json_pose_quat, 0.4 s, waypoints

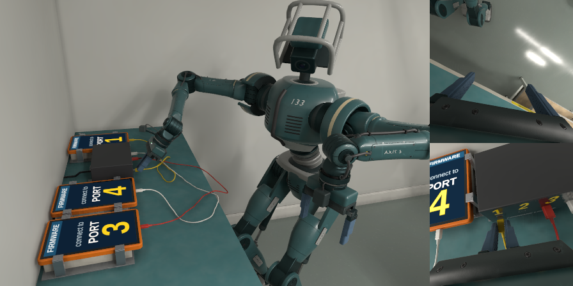R 553 -306 56, 60 -19 -78, -32 -95 -1, 15. L 362 391 162, 0 0 -100, 0 100 0, 110. Base. Camera 974 749 666, -54 -73 -41, -81 58 4
{"right": {"position": [0.553, -0.306, 0.056], "rotation": [0.050, 0.930, -0.155, 0.329], "gripper": 0.015}, "left": {"position": [0.362, 0.391, 0.162], "rotation": [0.000, -0.001, 1.000, 0.000], "gripper": 0.110}, "base": [0.000, 0.000, 0.000]}

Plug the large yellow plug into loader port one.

{"right": {"position": [0.567, -0.311, 0.056], "rotation": [0.050, 0.929, -0.155, 0.333], "gripper": 0.000}}
